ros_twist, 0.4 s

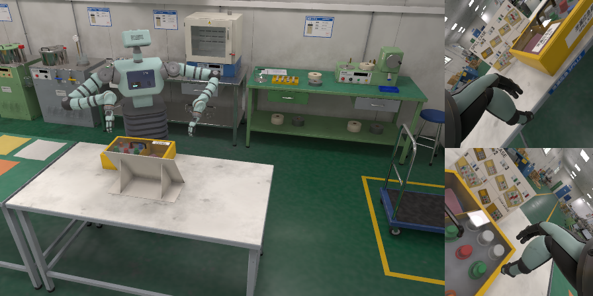R 350 -245 243, 0 1 -100, 95 -32 0, 58, tips 13 4 105, 18 75 105, 4 75 105. L 387 277 142, 0 0 -100, -78 62 0, 40, tips 12 -13 104, 18 -66 105, 3 -66 105. Base. Camera 2422 -200 1232, -82 28 -50, 32 95 1

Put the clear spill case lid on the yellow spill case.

right_twist: {linear: {x: -0.017, y: -0.043, z: -0.003}, angular: {x: -0.01, y: 0.01, z: -0.02}}
right_gripper: {position: 0.059}
right_thumb: {thumb_x: 0.000, thumb_y: 0.000, thumb_z: 0.000}
right_index: {index_x: 0.000, index_y: 0.000, index_z: 0.000}
right_middle: {middle_x: 0.000, middle_y: 0.000, middle_z: 0.000}
left_twist: {linear: {x: -0.001, y: 0.001, z: -0.001}, angular: {x: 0.00, y: 0.00, z: 0.00}}
left_gripper: {position: 0.040}
left_thumb: {thumb_x: 0.000, thumb_y: 0.000, thumb_z: 0.000}
left_index: {index_x: 0.000, index_y: 0.000, index_z: 0.000}
left_middle: {middle_x: 0.000, middle_y: 0.000, middle_z: 0.000}
cmd_vel: {linear: {x: 0.000, y: 0.000}, angular: {z: 0.000}}
